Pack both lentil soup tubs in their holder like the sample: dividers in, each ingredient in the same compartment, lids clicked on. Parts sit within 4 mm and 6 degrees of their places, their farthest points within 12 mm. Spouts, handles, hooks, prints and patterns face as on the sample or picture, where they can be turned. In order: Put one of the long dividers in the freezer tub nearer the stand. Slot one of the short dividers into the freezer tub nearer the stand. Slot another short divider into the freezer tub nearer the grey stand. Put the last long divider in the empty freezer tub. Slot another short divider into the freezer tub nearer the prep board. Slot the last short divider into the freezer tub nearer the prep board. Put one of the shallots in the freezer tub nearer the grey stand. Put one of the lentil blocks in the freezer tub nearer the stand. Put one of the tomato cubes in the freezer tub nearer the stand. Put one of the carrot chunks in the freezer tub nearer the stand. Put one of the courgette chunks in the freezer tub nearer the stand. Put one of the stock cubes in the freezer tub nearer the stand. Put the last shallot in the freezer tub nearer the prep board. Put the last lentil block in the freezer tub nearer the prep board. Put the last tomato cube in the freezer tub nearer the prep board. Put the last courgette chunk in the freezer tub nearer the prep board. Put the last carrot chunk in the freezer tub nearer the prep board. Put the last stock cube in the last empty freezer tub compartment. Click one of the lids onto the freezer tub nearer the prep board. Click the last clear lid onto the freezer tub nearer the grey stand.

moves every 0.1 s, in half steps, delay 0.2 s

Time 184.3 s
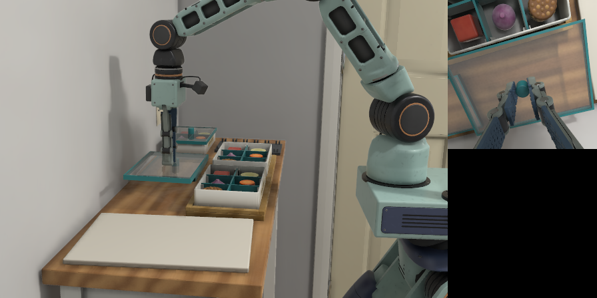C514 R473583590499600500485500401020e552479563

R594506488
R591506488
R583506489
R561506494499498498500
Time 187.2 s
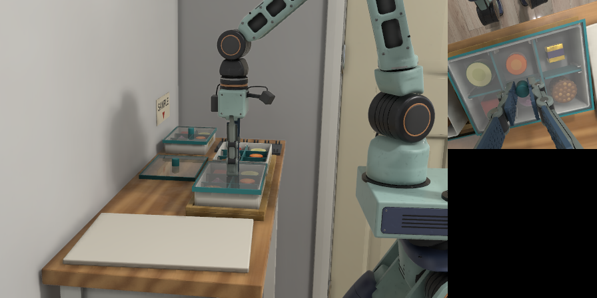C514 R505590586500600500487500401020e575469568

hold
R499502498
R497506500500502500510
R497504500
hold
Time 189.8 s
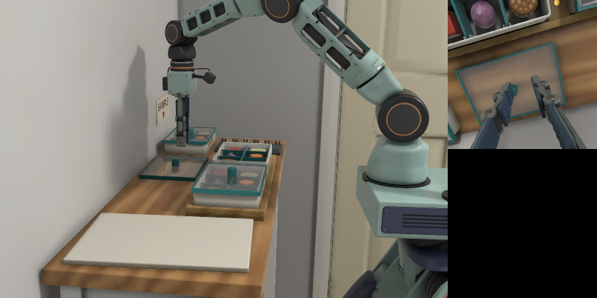C514 R471587649501600499486500401033e534494589

R493508513
R498502504
hold
hold
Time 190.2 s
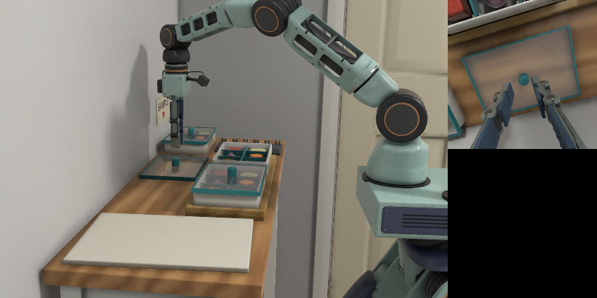C514 R468590655500600500486500401033e529502595

R499508498
R497518500500498500500
R496532498
R496540501500498500500
R497542500
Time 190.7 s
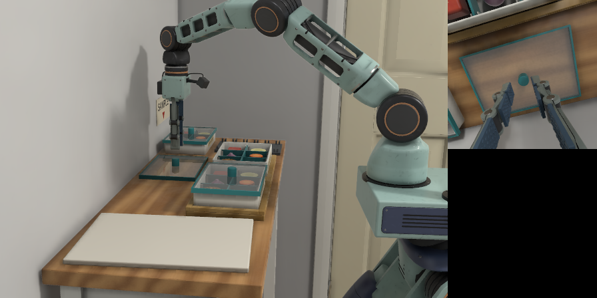C514 R467592655500600500487500401033e529502595

R500540500
R500530500
R500522500
R500512500
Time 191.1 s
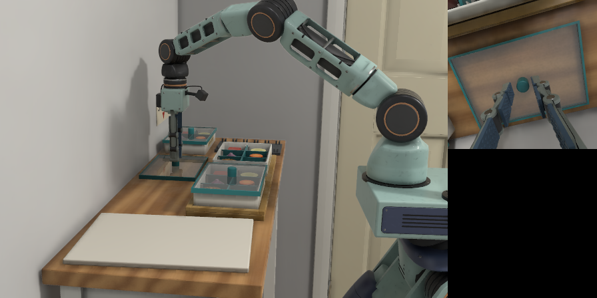C514 R467601655500600500488500401033e527505596

R500504500
hold
R500500500500500500467
hold
hold
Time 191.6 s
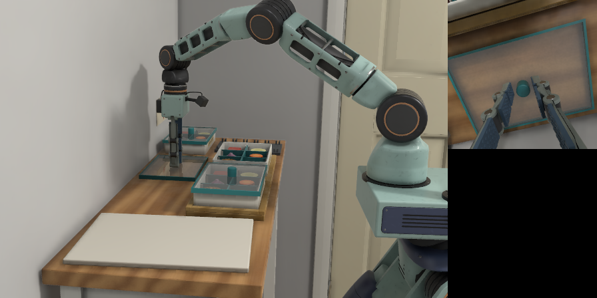C514 R467604655500600500488500401033e526506596

hold
hold
hold
hold
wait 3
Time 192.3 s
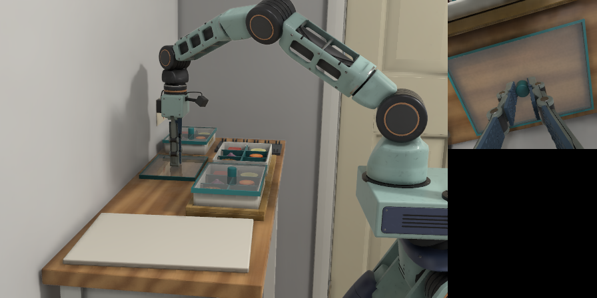C514 R467604655500600500488500401021e526507596

hold
hold
R500482500
R500460500
R500428500
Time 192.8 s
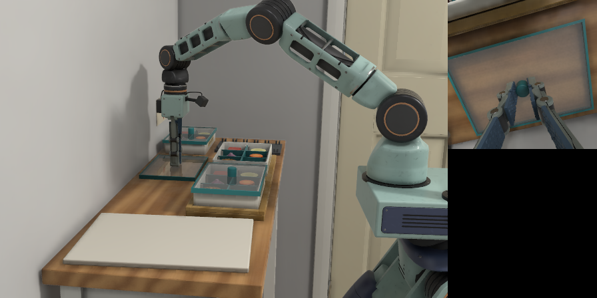C514 R467603655500600500488500401020e526507596

R506408498
R539422495
R572452492e545440470
R594480491500500500500
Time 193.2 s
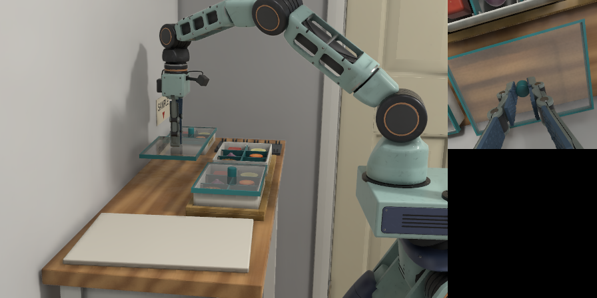C514 R468587654500600500488500401020e530501595

R603498489
R606506487
R605506490
R603504489
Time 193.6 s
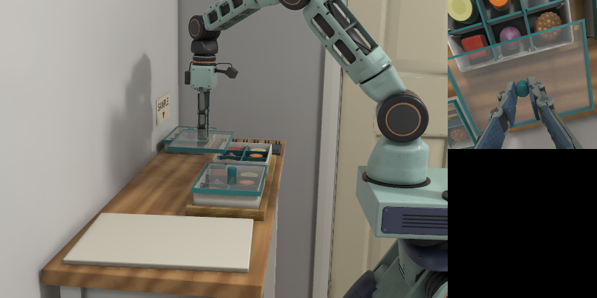C514 R489584652499600500488500401020e542488589

R595506490
R571506491
R544506494500502497500
R519506498
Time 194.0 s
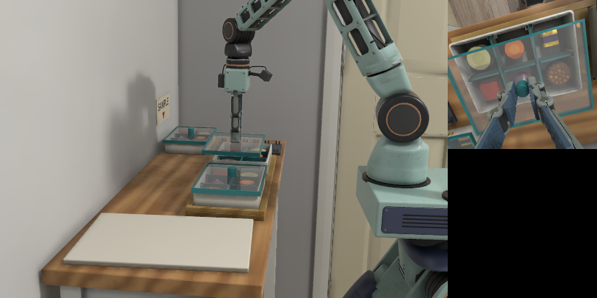C514 R511585650499600500488500401020e556478586

R506502501
hold
hold
R499508498498500501500
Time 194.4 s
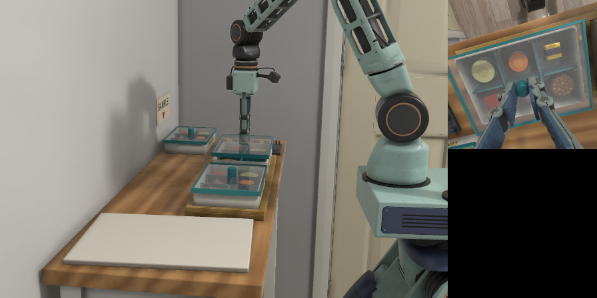C514 R515586650500600501487501401020e559476585

R499516498496500501500
R500518500
R500516500
R500518500
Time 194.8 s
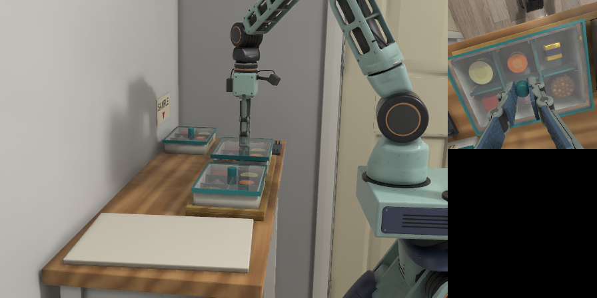C514 R514588649500600499487499401020e558477586

R500520500
R500524500e484508499
R500530500
hold
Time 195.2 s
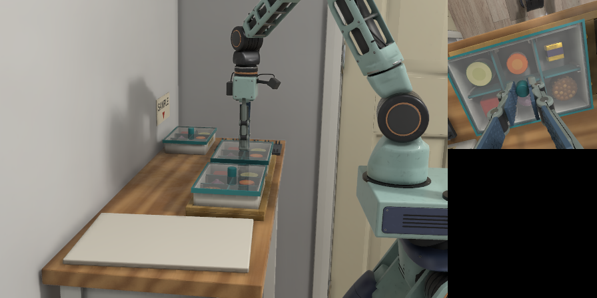C514 R514590650499600499487499401020e557477587

hold
R500518500
R500508500
R500498500
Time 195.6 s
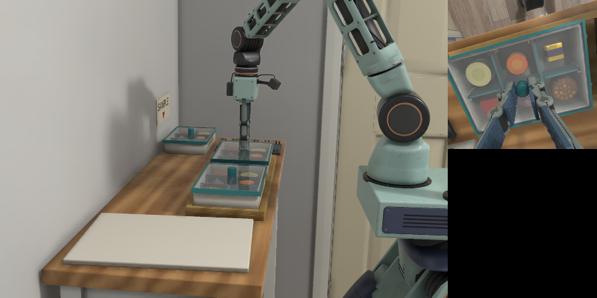C514 R514591649499600499487499401020e556478586

R500490500
R500488500
R500490503
hold
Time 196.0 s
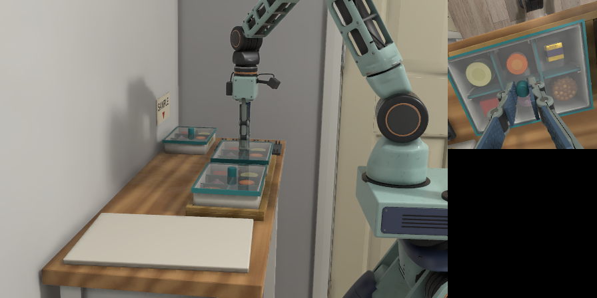C514 R514590649500600498487498401020e557477586

R500496500
hold
R499500498
R497506500500500500510
hold
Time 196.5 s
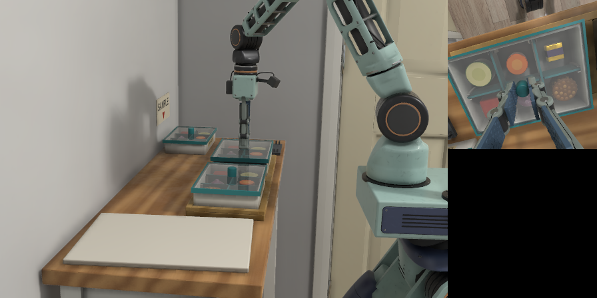C514 R514589650500600499487499401020e557477586

hold
hold
R499500498
R499486498
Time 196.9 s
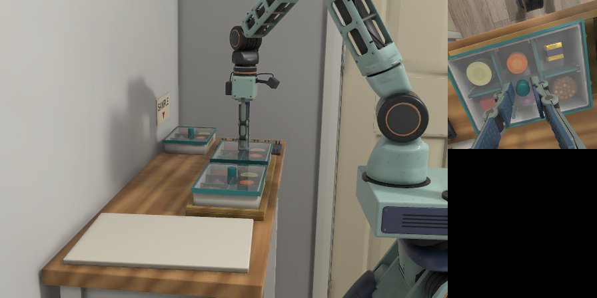C514 R514590650500600499487499401030e556478586

R502466499
R513440497
R523418497
R535410496
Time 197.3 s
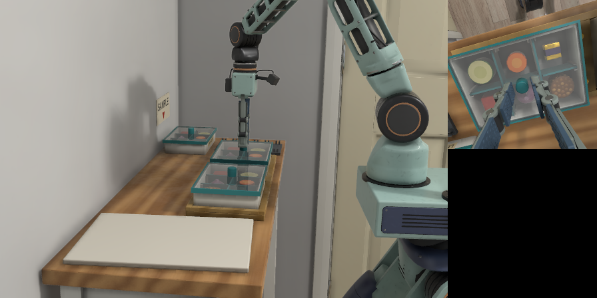C514 R514587649500600499487499401030e558477585

R541416494500500500500
R534438494
R522462499
R508484501
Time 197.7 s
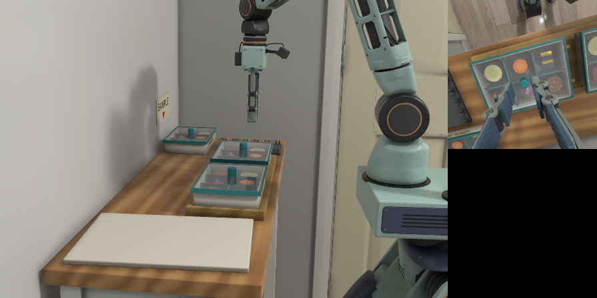C514 R521568648499600499487499401030e571471582

R503496500
hold
hold
hold
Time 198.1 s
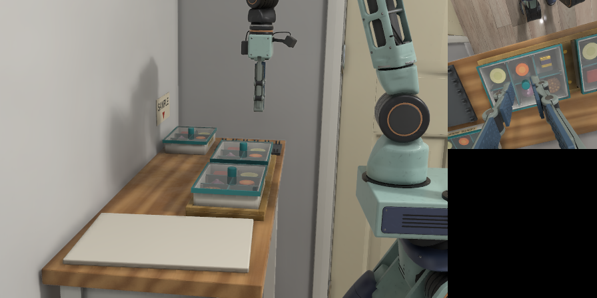C514 R524563648500600499487499401030e575469581

hold
hold
hold
hold
